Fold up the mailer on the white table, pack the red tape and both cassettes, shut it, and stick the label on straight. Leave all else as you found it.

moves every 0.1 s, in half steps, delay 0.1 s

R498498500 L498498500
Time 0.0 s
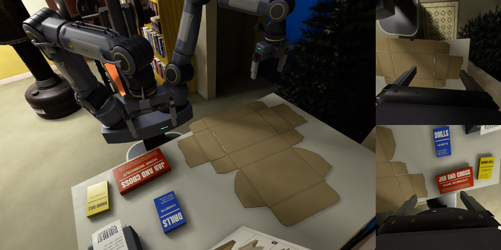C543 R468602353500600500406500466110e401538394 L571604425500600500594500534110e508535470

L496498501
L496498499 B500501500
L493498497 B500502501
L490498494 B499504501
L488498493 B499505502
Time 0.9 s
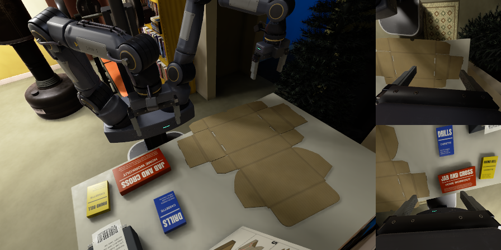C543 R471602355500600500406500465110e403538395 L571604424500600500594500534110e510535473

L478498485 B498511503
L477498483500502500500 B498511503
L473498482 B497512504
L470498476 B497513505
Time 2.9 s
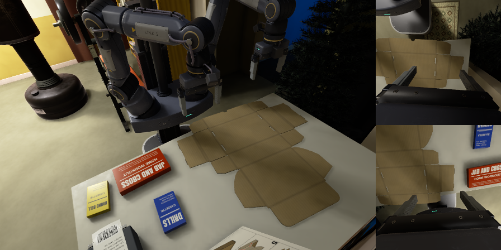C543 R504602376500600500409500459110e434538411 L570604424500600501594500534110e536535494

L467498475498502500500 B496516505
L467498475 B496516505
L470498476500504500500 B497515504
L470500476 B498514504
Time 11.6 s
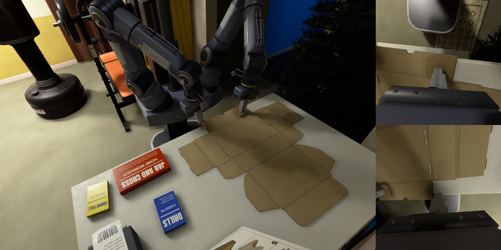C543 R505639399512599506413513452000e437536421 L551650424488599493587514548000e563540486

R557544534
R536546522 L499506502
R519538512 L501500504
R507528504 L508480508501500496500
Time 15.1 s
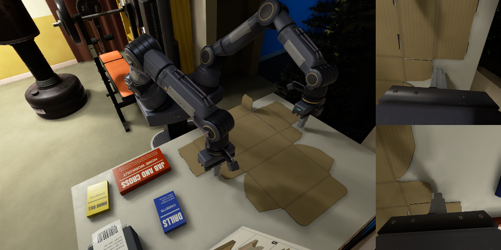C543 R513650343498600499412498452000e462560394 L605650394502600501587498549000e578560461

R512514505 L488516495
R512504507 L484504492
R508498506 L484500492500500500500
L489496496
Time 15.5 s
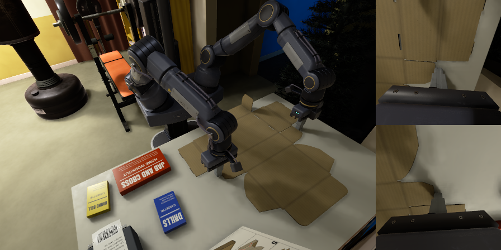C543 R515653343498600498413497451000e464561394 L604652393503600501587497549000e578561460

L488480495499500502500
L486460495497500505500
L476442487493500512500
L462438480490500519500
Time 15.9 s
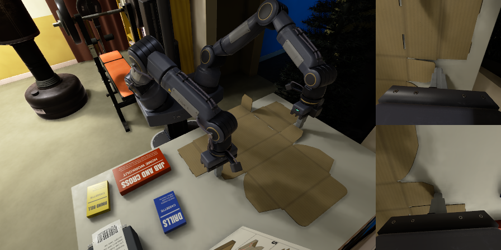C543 R514653343497600498413497451000e464561394 L603648393501600501587498549000e577560460

L444442470489500521500
L425456460488502519500
L410490451
L415518452497500505500
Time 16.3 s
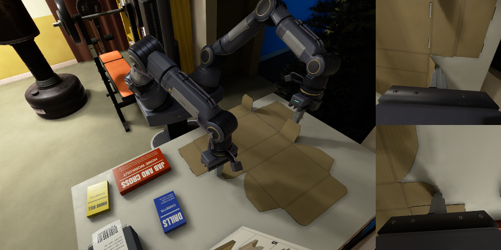C543 R515653344498600498413497451000e465561394 L592638386489599494587513548000e576557462

L427540462e492518465
L446548472
L468546485
L482536492
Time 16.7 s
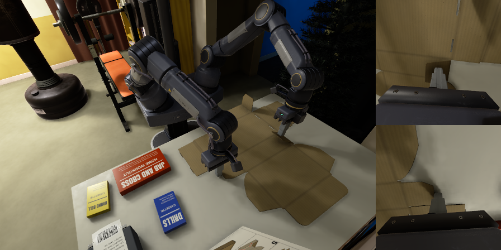C543 R515653344498600499413498451000e464562394 L579646379488599494586513548000e574560456

R503498503 L491528496
R505498505 L494522499
L496512501
hold
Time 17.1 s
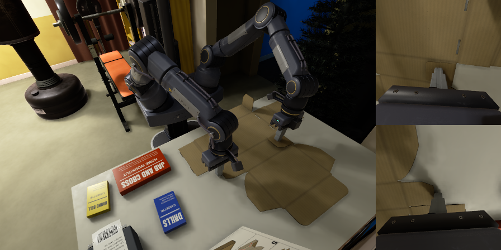C543 R516652344498600498413497451000e465561394 L577650378488599493586514548000e574562454

hold
R505486505
R508470506501500498500
R517450510506500490500
R526440516509500486500
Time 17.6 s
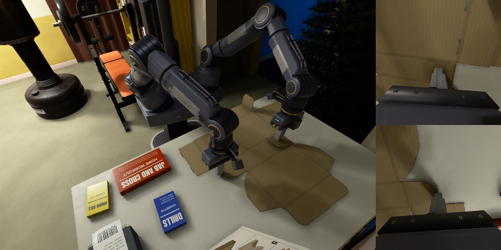C543 R516650344498600498413497452000e465561395 L577650378488599493586514548000e574562454

R546438528512500481500
R563448539511500479500
R579478547508498484500
R584508550
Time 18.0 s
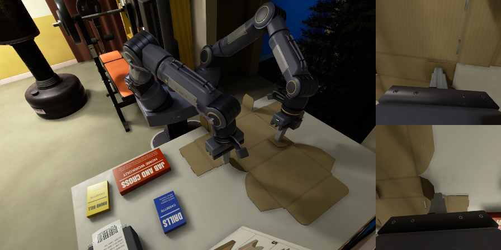C543 R523638348509599505413510452000e462558396 L577650378489599493586513549000e574562454

R574532544
R560546537
R539546524 L497508503
R522540515 L499504504
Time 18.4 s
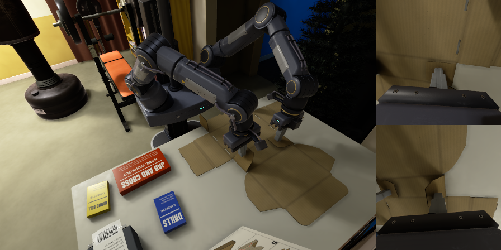C543 R539643357512599506414514452000e471562397 L577650378488599493586514549000e574562454

R508530506 L506484507501500498500
R500520502 L517462512504500493500
R491490496499500502500 L541442525507500486500
R477462489496500507500 L558442536510502483500
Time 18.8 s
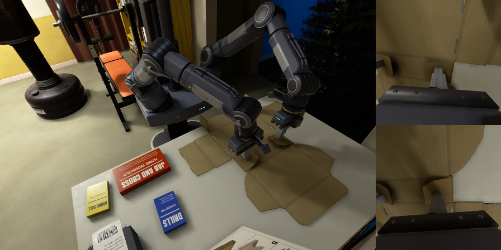C543 R542650358512599507414514452000e474565397 L579647379490599494587511549000e573560455

R455444476493500512500 L555452532509510486500
R436444466490500517500 L536468520504520491500
R438444472491492514500 L518474508501530496500
R457444492492482510500 L506472499501536498500
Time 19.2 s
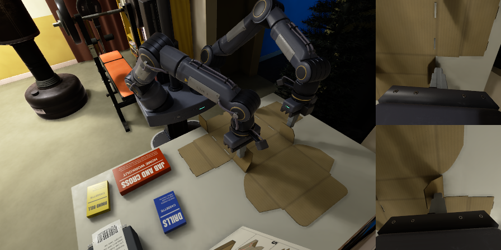C543 R534641354505600502413505451000e471561399 L589638384499600500590501543000e572557458

R478446513495472505500 L501470494500538500500
R493448530495464503500 L501470494500540500500
R502464551494460501500 L501474496500540500500
R510486568494460501540 L497480497500540500540
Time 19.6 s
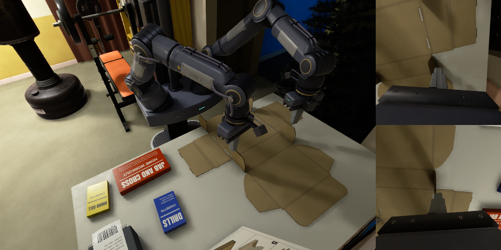C543 R528630355500600498423499436000e467555402 L590632384500600500598500518000e573557458

R514504577496460501540 L496488499500540500540
R517508580496460501540 L493496497500540498540
R517508580496460501540 L493502497500540498540
R517508582494460501540 L493502497500540500540
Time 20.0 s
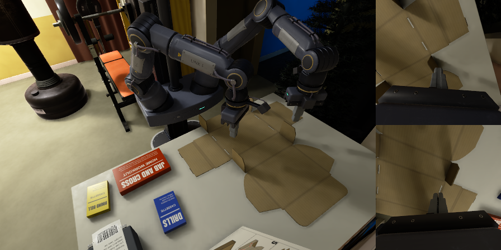C543 R531629369500600494444495417008e464549408 L590630383500600500599500489000e573557458

R516508583494460501540 L494500499500540500540
R516510583496460501533 L493500497500540500540
R517510582496460501500 L491502498500540500540
R517508578496462501500 L493502497500540500531
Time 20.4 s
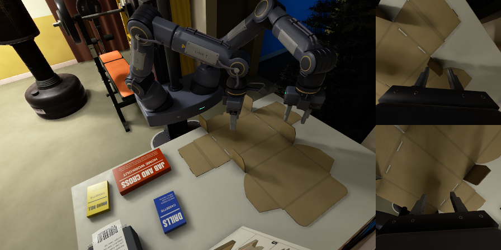C543 R536632388502600491474491404070e464545415 L588630382500600500591500458061e574559458

R517508580496462501500 L494500499500540500500
R517508580496460501500 L494500499500540500500e513510501
R517510582494458501500 L493500497500540500500
R515512579494460501500 L493506497500540500500
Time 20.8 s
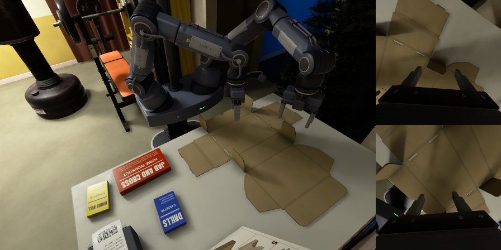C543 R540634404504599488501488401070e466543420 L588631382500600500575500434084e576560458

R511520573496460501500 L493526497498538500500
R505530565496460501500 L494548499498536500500
R498544554496462501500 L494554499500528500500
R493552541496464501500 L494546499500520498500
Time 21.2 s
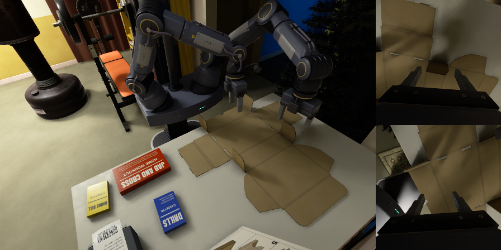C543 R542638417506599486526485405070e469543422 L587636381499600500557500418084e578562458

R490548529496470501500 L496528499500512498500
R492538518498478500500
R494522510498488500500 L498498500500500500500
hold
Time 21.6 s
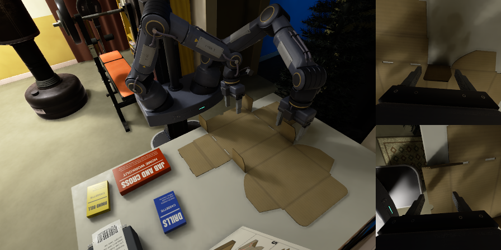C543 R541647424508599485546483413070e472545423 L586643381500600500548500413084e579564456

hold
hold
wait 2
R498498499
hold
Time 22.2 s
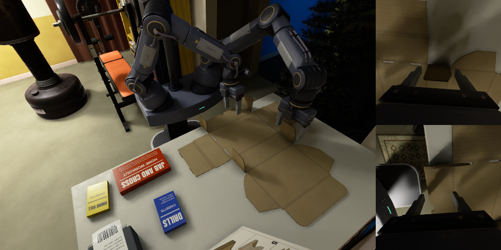C543 R541648424508598485548483414070e473545423 L586643381500600500549500413084e579564456

hold
hold
R498500500 L498516500
R498504500 L498534500
R498516499 L499546502
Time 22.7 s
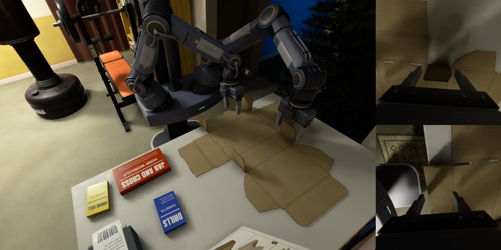C543 R541648424508598485548483414070e473545423 L586644381500600500549500413084e579565456

R499526496 L497544503
R504520489 L498536500
R505506486 L498524500
R504494489 L498520500
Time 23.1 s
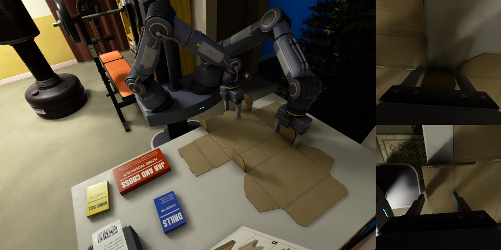C543 R541652423508598485548483414070e475547422 L586652381500600500549500413084e580567455

R503486495
R503468495
R507454488502500500500 L499520502
R513446478504500501500
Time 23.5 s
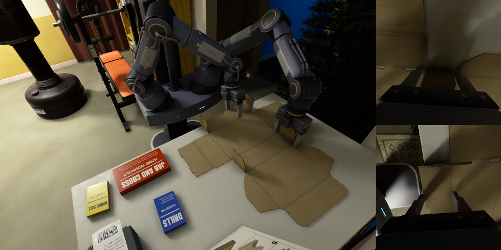C543 R542650421508599485548483414071e474547422 L586652381500600500549500413084e580568454

R519448467506500501500
R524454455512500491500
R530466446520500481500
R529484450525500476500
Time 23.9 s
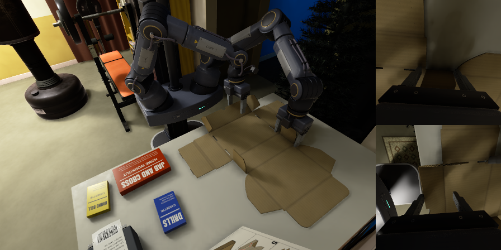C543 R544640417508599491549489413072e470546417 L587652380500600500549500413083e580568454

R526498453525500476500
R518506463518500479500
R510506475510500483460
R503504495507500488460
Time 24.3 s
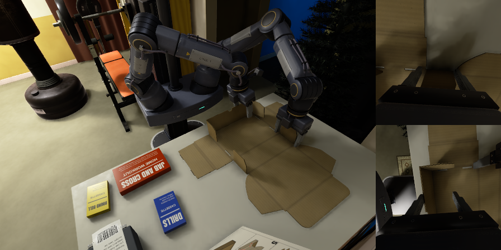C543 R549638408522597509548497413071e464550406 L587652380500600500550500413083e580568454

R496504507507500488460
R488504519509500486500
R484506526512500483460
R483506525512500483460
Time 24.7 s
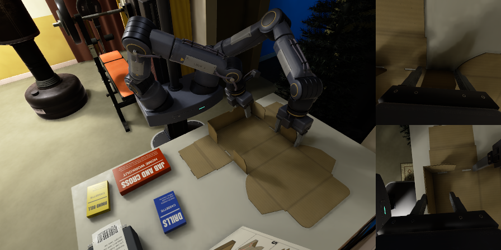C543 R549639410531594516549499413049e459551403 L587652380500600500550500413083e580568454

R488504517509500487466
R492502508504500493500
R495502503
R497502503502500500500
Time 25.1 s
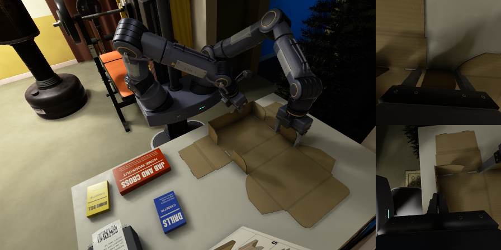C543 R546639413539589522549500413003e454551400 L586652380500600500550500413083e580568454

R497502503
hold
hold
L499504504
L497486505
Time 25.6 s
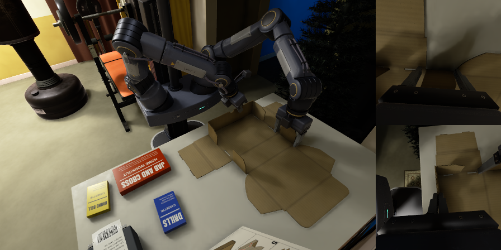C543 R546639413540589521549499413003e454551401 L586652380500600500550500413083e580568454

L495462505500500500500
L492442508
L490442517
L484452526
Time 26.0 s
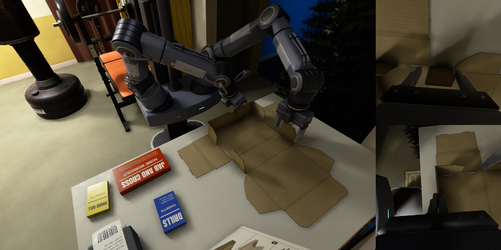C543 R546639413540589522549499413003e453551401 L585644382500600500550500413084e579565456

L478456536
L471458544502500501500
L467464551
L464476556
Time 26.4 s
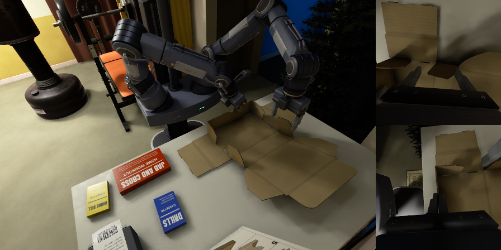C543 R546639414539589524550501413003e453551400 L581635390500600500550500413086e576556466

L464488558505500503500
L466498557
L469510553e499488531
L474518545
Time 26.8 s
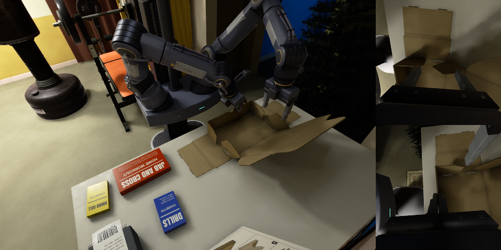C543 R546639414539589524550501414003e453551400 L575632399500600500550500413085e574551472

L481526533
L486532526
L492538516
L498538509
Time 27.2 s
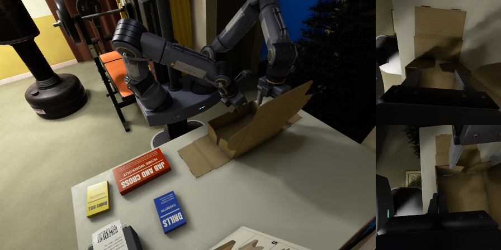C543 R546639413540589522549499413003e454551400 L571634404500600499550499413083e573548478

L503534503
hold
hold
R495502505504500501521
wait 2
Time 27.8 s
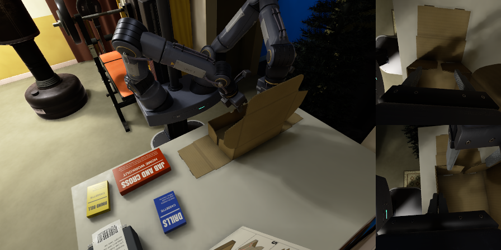C543 R546639413540589521549498413003e454551401 L571635405500600500549500413082e573548478

hold
hold
hold
R498492499500504502500
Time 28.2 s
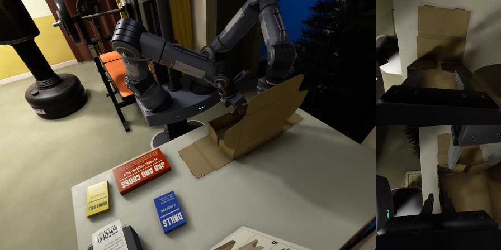C543 R546640414540589522549500413024e453551400 L571635404500600500550500413082e574549477

R492480494501510504500
R485464489501518506500
R475452483502526510500
R464454471503532512500
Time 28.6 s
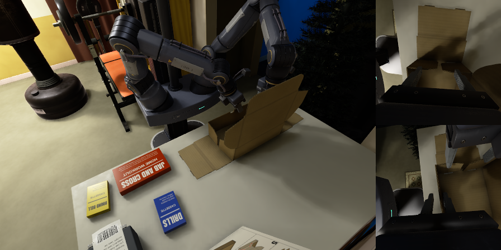C543 R544636413539590520543501410024e451548403 L571635404500600500550500413082e574549477

R454468455503534512500
R445488443503536512500
R442496436503538514500
R442498436503538514476
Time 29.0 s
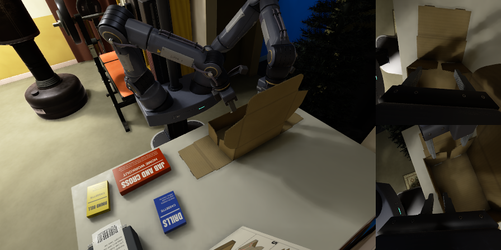C543 R535629404536592513520506402024e443543408 L571635404499600500550501413082e574549477

R442498436503538512500
R442500436503536512500
R439500434503538514500
R440498436503538514500
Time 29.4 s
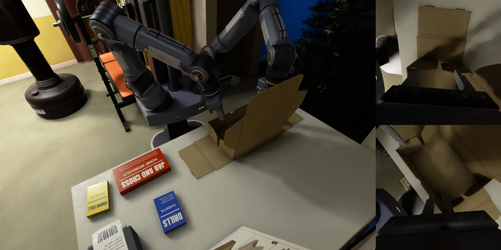C543 R523629391531595506493509401011e437541411 L571635404499600500550501413082e574549477

R440498436501538514500
R442500436501538514500
R442502438503536514500
R444506437503536514500
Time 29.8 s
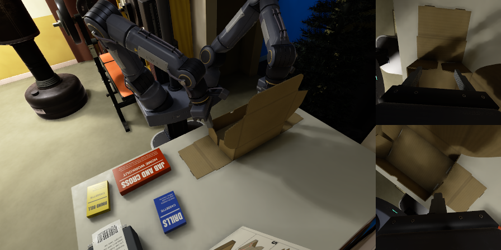C543 R510629378522597501465508407000e434540412 L571635404499600500550501413082e574549477

R448514438503536512500
R452524437501538512500
R457532438501538514500
R463540441503538514500
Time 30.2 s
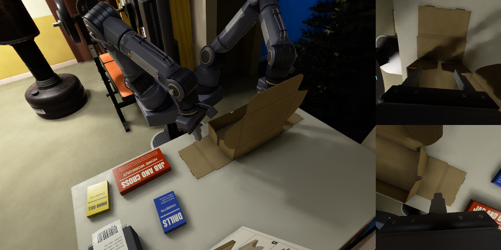C543 R499631365514599498441506419000e435541410 L571635404500600500550501413082e574549477

R465546440503538514500
R465550440501536512500
R468548442501536512500
R472548453502530510500e520530462
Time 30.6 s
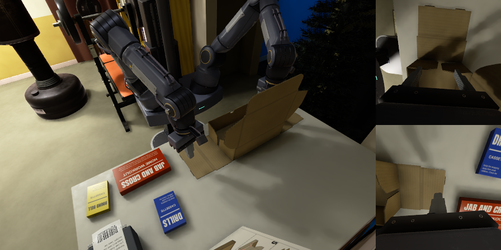C543 R491640353503600498422501438000e440546404 L571635404499600500550501413082e574549477

R483546471501520506500
R493536487
R499516496499502502500 L501532506
hold
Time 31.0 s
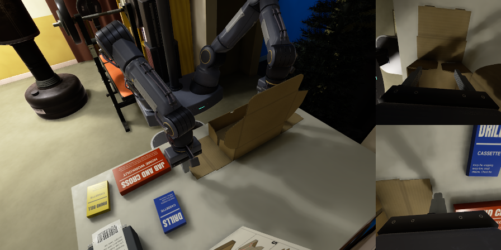C543 R487650346498600499413498451000e444551397 L571635404500600500550501413082e574549477

R502498501500500500500
hold
hold
hold
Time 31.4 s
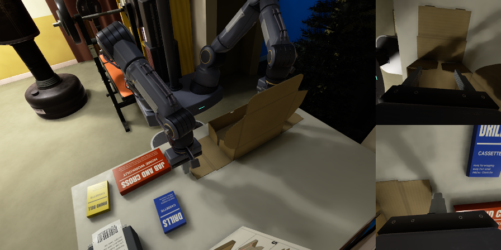C543 R487650346498600499413498451000e444551397 L571635404499600501550501413082e574549477

hold
R502500501
R504500501
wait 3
R504510501
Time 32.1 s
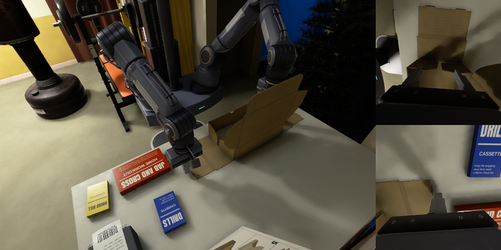C543 R487650346498600499413498451000e444551397 L571635404499600501550501413082e574549477

R508518500
R515516505
R518506508
R514498509
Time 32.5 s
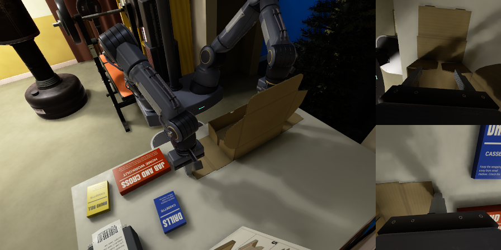C543 R489653346498600499413497451000e446552396 L572635404500600501550501413082e574549477

R512496507501498496500
R512486507501498487500
R512474507501500479500
R512472507501502469500
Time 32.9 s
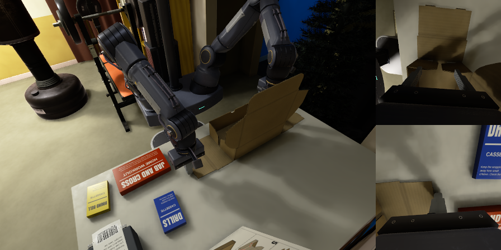C543 R490651347502600498413501451000e445552397 L572635405500600501550501413082e574549477

R513478509499502461500
R511484510498502457500
R513486509500504457500
R513486509500506459500
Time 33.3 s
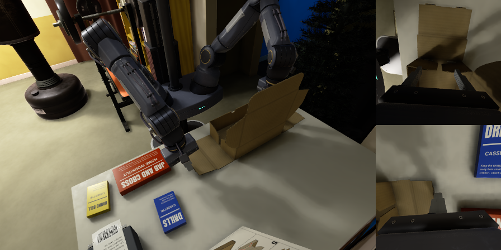C543 R491647347530595497416525453000e430549399 L572635405500600501550501413082e574549477

R514486509500506459500
R515488511500506459500
R515492513500508459500
R516492515500510459500
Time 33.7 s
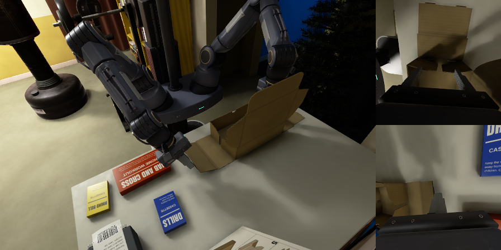C543 R492645348552585495422545456000e421550400 L572635405500600501550501413082e574549477

R518490514501510461500
R520490514503510462500
R520488514504512464540
R517482512501512471540
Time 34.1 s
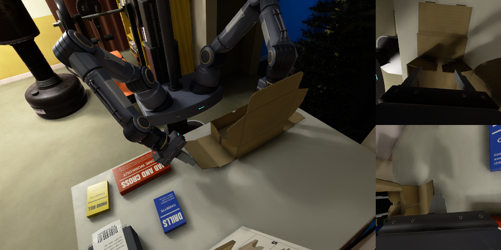C543 R495643350573568490434565463000e409554398 L572635404499600501550502413082e574549477

R517476512499508480540
R519474512499504488540
R522478515501502494540
R526480516500502498540
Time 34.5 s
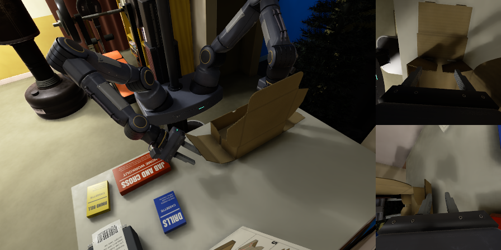C543 R499638352580558486441573466040e401559398 L572635404499600501550502413082e574549477

R533484519500500500529
R547486526
R562488535500500500480
R567488540499500502500
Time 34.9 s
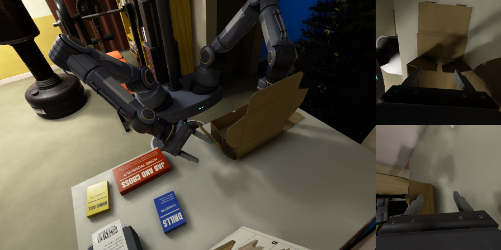C543 R506635357580558486441574467076e404557399 L572635404499600501550502413082e574549477

R567490540
R562492537497500505500
R558496536497500507500
R553500531495498512500
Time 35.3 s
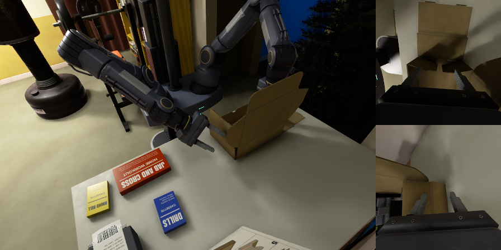C543 R519633364579559485439572466055e413554397 L572635404499600501550502413082e574549477

R543504527491498514500
R534506523487498522500
R523510517484498528500
R515514513481498533500e599456571
